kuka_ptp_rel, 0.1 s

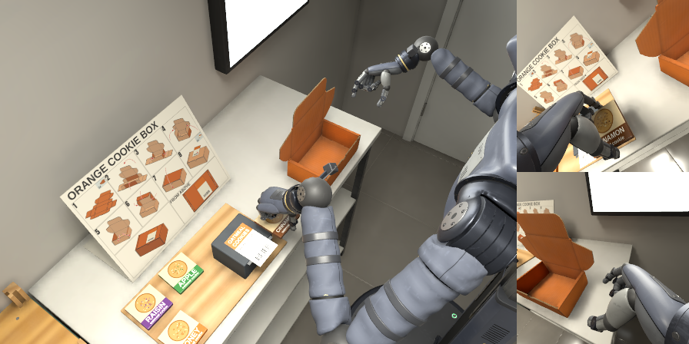R joints -4 37 20 102 78 -73 5, 467 -347 973, -1 65 -76, 100 1 0, 47, tips 15 4 124, 15 89 125, 6 44 74, -10 40 66, -21 39 60. L joints 23 40 -34 126 25 -87 42, 477 187 980, 0 0 -100, -100 9 0, 56, tips 15 1 125, 15 -95 127, 6 -45 63, -10 -43 56, -22 -42 51. Torso joints 792. Base. Camera 156 757 1962, 35 -53 -78, -85 -53 -2

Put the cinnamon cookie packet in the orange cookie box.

R: GRIP(47.0)
L: PTP_REL {A1 1.11, A2 -3.73, A3 -2.75, A4 -0.48, A5 -3.07, A6 -2.41, A7 1.44}
L: GRIP(40.4)
